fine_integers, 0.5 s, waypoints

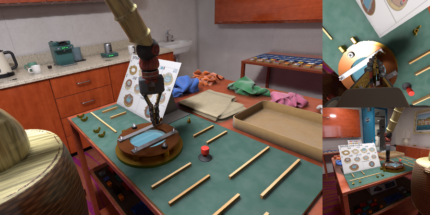R 544 72 94, 0 0 -100, 85 -52 0, 0. Base. Camera 109 -586 487, 53 75 -40, 79 -61 -8
54353,7210,9445,27371,15344,-11,0,0,0,0

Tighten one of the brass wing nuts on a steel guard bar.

56476,11976,9484,23351,20981,-6,3600,-14,3,1
